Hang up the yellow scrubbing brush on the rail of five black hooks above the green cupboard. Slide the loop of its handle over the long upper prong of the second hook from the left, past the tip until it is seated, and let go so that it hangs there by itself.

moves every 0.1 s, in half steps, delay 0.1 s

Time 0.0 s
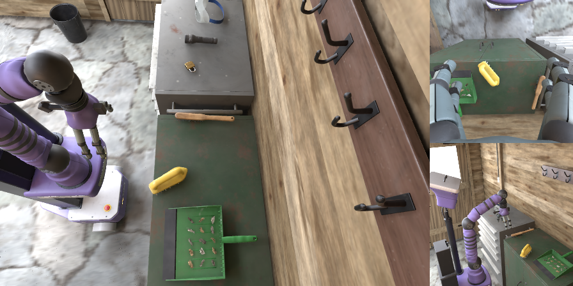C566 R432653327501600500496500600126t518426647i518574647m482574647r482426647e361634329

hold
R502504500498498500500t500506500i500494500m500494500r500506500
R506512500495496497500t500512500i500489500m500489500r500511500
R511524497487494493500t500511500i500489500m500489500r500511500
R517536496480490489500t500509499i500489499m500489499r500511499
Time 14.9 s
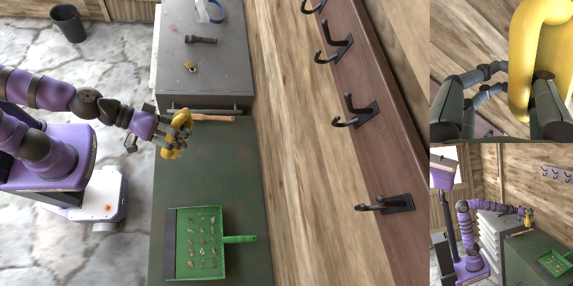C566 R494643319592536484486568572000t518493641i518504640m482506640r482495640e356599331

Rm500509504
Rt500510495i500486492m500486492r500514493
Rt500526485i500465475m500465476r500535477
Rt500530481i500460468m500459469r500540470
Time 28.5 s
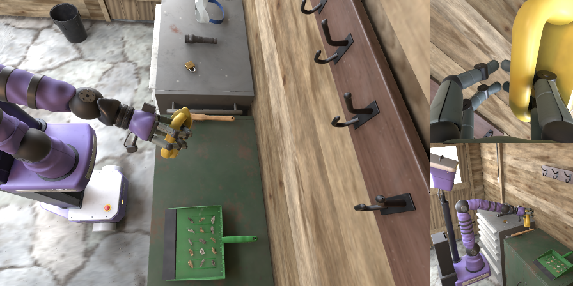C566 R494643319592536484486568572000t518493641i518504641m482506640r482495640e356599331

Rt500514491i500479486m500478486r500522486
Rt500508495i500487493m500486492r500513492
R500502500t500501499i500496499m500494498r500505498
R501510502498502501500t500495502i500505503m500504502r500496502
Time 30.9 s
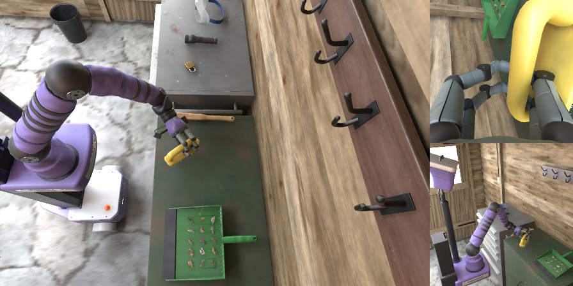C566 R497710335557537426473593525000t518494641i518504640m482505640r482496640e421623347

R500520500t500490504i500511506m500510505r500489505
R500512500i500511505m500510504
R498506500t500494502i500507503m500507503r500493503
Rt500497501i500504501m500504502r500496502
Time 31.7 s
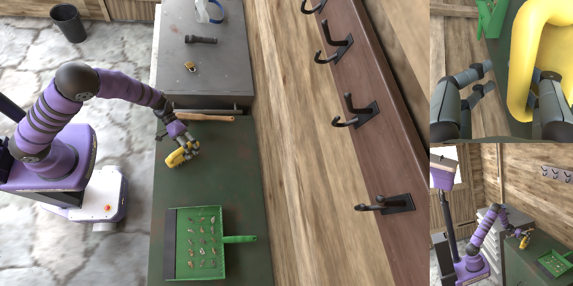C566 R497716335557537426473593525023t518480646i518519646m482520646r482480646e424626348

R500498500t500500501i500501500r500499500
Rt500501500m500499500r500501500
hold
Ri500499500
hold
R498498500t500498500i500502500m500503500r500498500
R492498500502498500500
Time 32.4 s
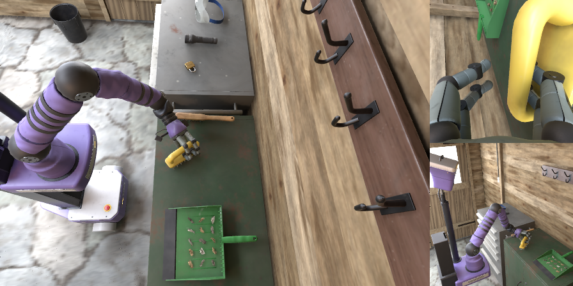C566 R497715335557537426472593525028t518478647i518522647m482521646r482478646e424626348

R485496502504494499500t500497500i500503500m500504500r500497500
R475496502507488496500t500496500i500504500m500504500r500496500e480478482
R468496504510486494500t500497500
R466496504511484497500t500496500i500504500m500504500r500496500
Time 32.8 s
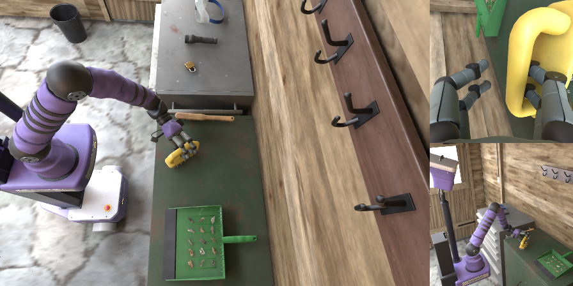C566 R494715335561538431473592527034t518475647i518525647m482525646r482475647e421623346

R467498506511484497500
R466498504511484497500
R468496502511486497500
R475496500509488496500
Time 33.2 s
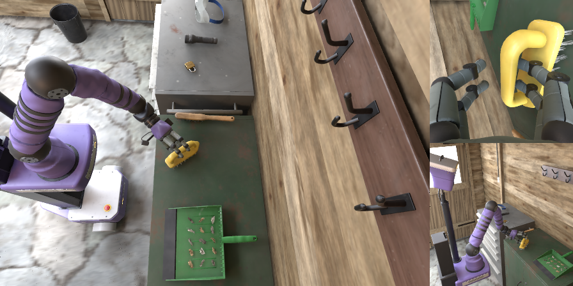C566 R486715337571542443472591532042t518471647i518529647m482529647r482471647e414617343

R483498502505492497500
hold
hold
hold
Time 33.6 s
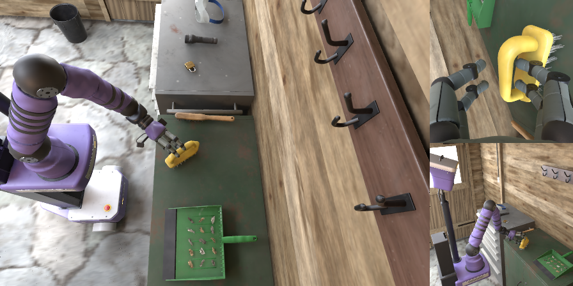C566 R483714337574542448472590533042t518471647i518529647m482529647r482471647e410614342

hold
R500502500t500503500i500496500m500497500r500503500
R500504498t500509500i500494500m500491500r500505500
R500506498t500505500m500494500
R500506498t500505500i500494500m500495500r500505500
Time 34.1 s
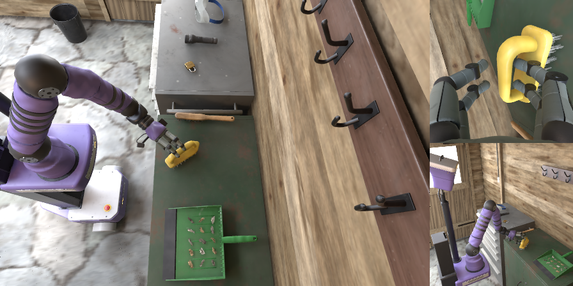C566 R484715337574542448472590533033t518476647i518525647m482525647r482474647e411614342

Rt500504500i500495500m500496500r500505500
R500500500r500505500
Rt500507498i500489497m500490497r500510497
Rt500502500i500497500m500498500r500502500
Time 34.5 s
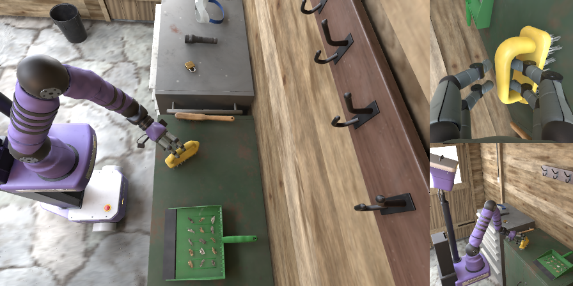C566 R484716337574542448472590533023t518481647i518519647m482520647r482480647e412615342

Rt500504500i500495500m500501500r500504500
Rt500498501i500502501
Rr500503501
Rr500504500
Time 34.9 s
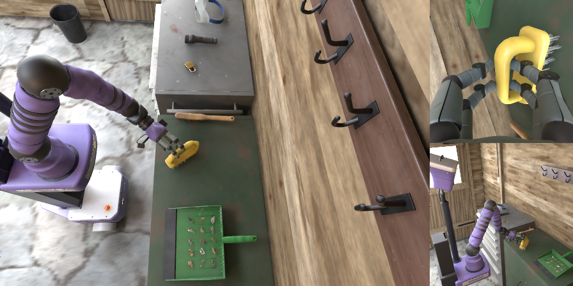C566 R484716337574542448472590533018t518483647i518517647m482520646r482484646e412615342

Rr500504500
Rr500502500
Rt500515494i500479491m500480492r500520491
Rt500528486i500462478m500463480r500536477
Rt500533480i500453466m500454469r500545465
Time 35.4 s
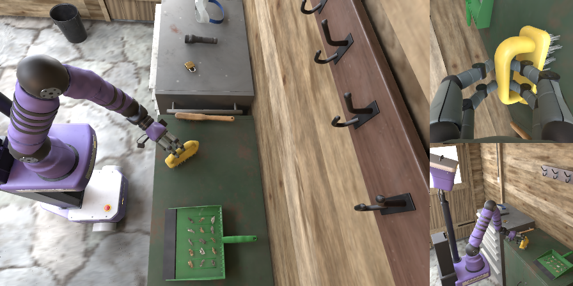C566 R484715337574542448472590533013t518486645i518515646m482517645r482487646e412615342

Ri500455467
Rt500529482i500456468
hold
hold
R500492500502498500500
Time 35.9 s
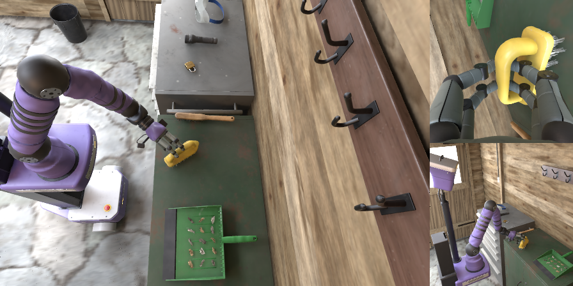C566 R484715337574542448472590533009t519488644i518513645m482516645r482488645e412615342

R500480500504498499500
R500462500505498497500
R504446499507496496500
R509428498510494494500
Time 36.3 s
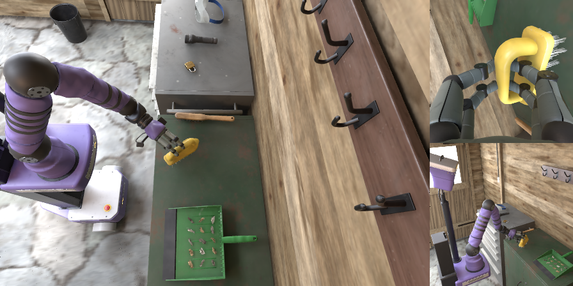C566 R484710337576543451473589536009t519488644i518513645m482516645r482488645e407612340

R515414498512492493500
R523408498515490489500
R530404495518490488500
R534402496518488488500
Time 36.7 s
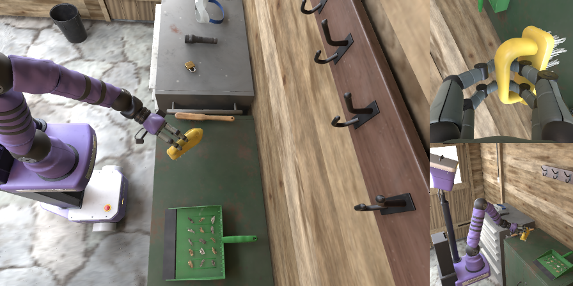C566 R488691337582542460476587543009t519488644i518513645m482516645r482488645e391604335

R534402496518486488500i500457469
R534402494520486487500
R536402495522486487500
R536402497521486489500
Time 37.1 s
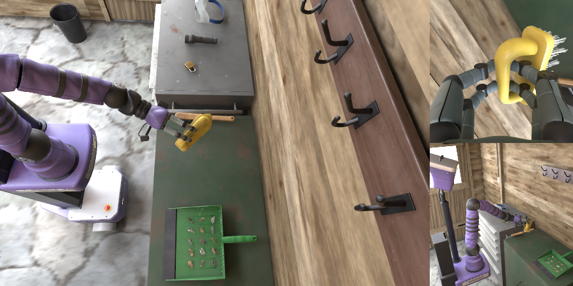C566 R497669336589539475479582553009t519488644i518513645m482516645r482488645e375600332

R536402497521486489500
R534402494524486488500
R534404496526486488500
R536404497528486489500
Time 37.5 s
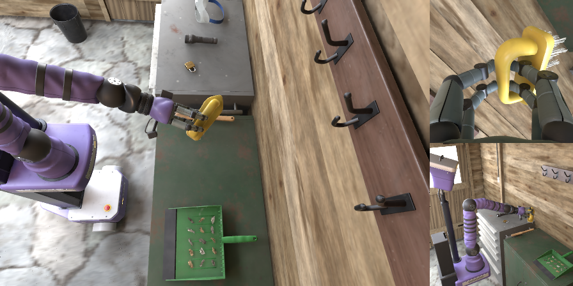C566 R505648336594534491480573565009t519488644i518513645m482516645r482488645e368599331

R536404497530486489500
R532414496529488491500
R530418497527488490500
R529416499527488490500
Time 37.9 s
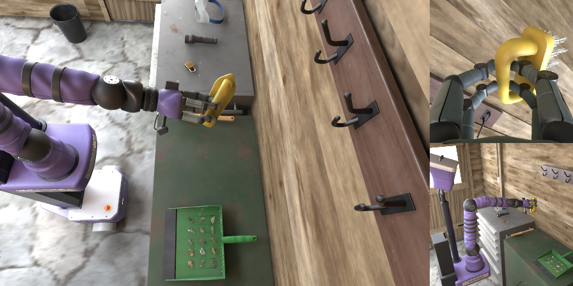C566 R512628335596527507477559577009t519488644i518513645m482516645r482488645e369600330

R532414498530488489500
R532414496532488490500
R532416496534488490500
R530418497534490490500
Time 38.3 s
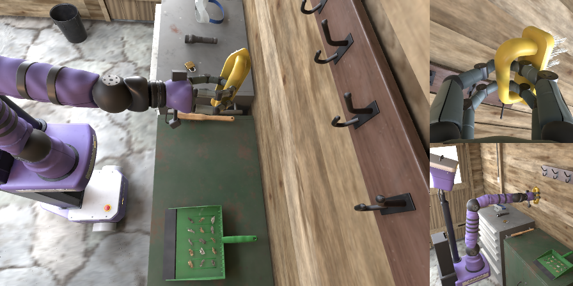C566 R519610335596517521473542587009t519488644i518512645m482516645r482488645e375600328

R530420497534490490500
R530424497534490490500e544508499
R530426497534490490500
R529426501534490490500
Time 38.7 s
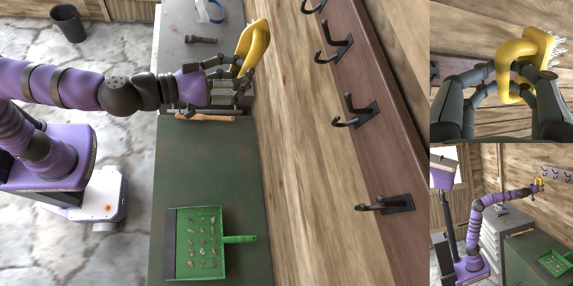C566 R526592335595503531469521593009t519488644i518512645m482516645r482488645e384602327

R528428495532490490500
R524436496530492489500
R521446499525494492500
R514460502518494494500i500458470r500544466
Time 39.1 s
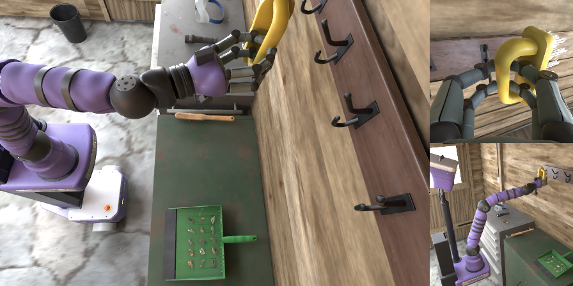C566 R532577335592489537463502593009t519488644i518512645m482516645r482488645e394605325

R509474498514496495500
R504484499
R502494500502500499500
R500498500
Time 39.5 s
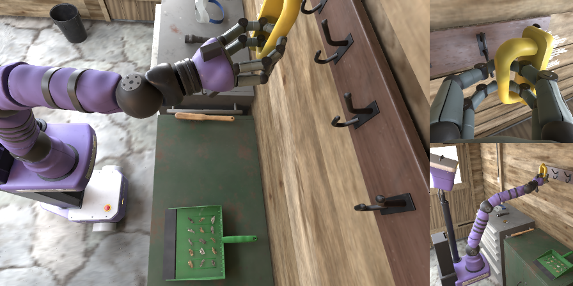C566 R534572335591484538461496592009t519488644i518512645m482516645r482488645e398607324

hold
hold
hold
R507500489501500494500
R518500478502500490500
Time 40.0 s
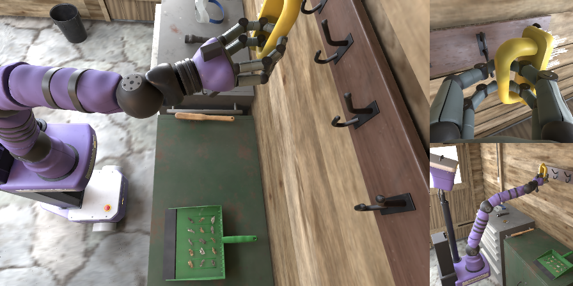C566 R534572335591483538461496592009t519488644i518512645m482516645r482488645e398607324

R533502469502500486500
R542500472502500484500
R546500481501500488500
R547498494
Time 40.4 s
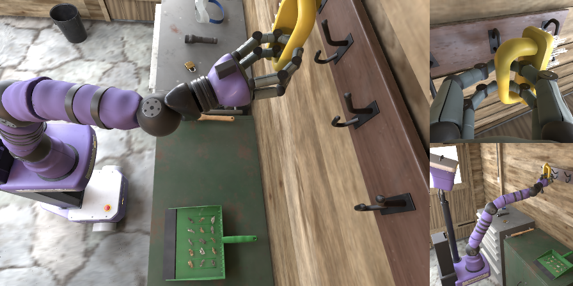C566 R540572329589474538460499592009t519488644i518512645m482516645r482488645e406611321

R546498499
R543502501
R537510501
R529514499
